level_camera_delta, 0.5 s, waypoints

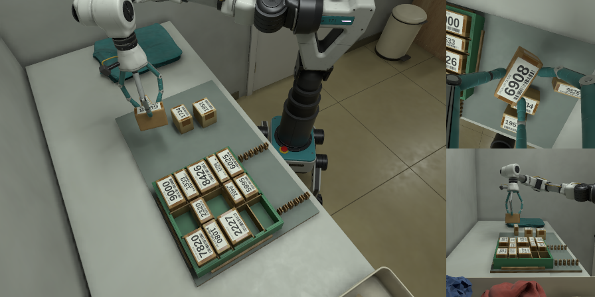R -237 685 640, 9 98 -16, -27 18 95, 56, tips 0 -32 201, 30 19 200, -30 19 200. Base. Camera 875, -1 82 57, 100 1 0

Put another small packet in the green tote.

R668499363510573495485t500524494i485482495m515481495 B500500500
